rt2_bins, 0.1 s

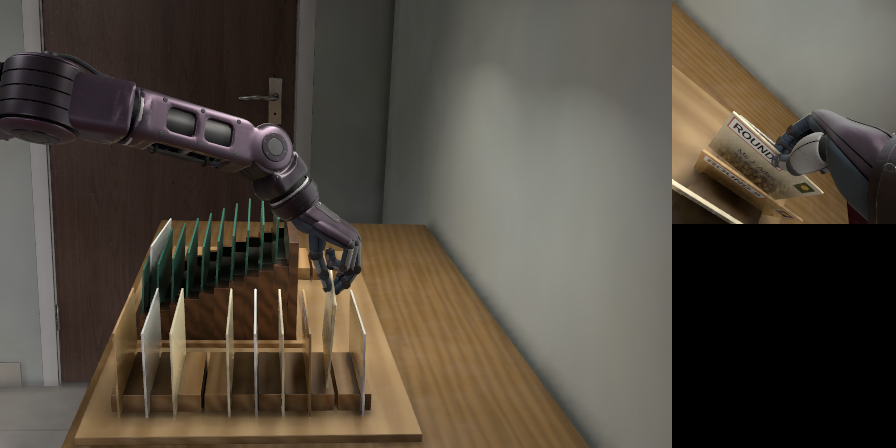R 675 -224 162, 0 0 -100, 100 0 0, 0, tips 13 34 105, 20 45 105, 7 44 106, -8 33 52, -17 33 47. Base. Camera 574 -1237 521, 10 96 -26, 100 -9 4

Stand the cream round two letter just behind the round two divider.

0 127 137 144 128 128 128 255 128 128 128 128 128 128 128 128 128 128 128 127 128 128 127 128 128 128
